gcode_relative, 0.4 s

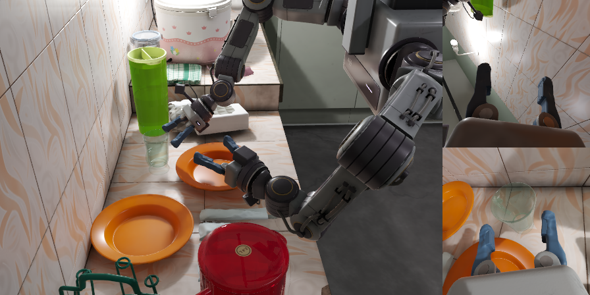R 536 -78 802, 79 29 -54, 34 -94 0, 72. L 423 185 919, 70 -70 14, 71 71 0, 72. Base. Camera 425 962 1414, -2 -85 -53, -100 3 0

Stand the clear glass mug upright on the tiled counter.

T1 G91 G1 X-42.4 Y-15.1 Z49.9
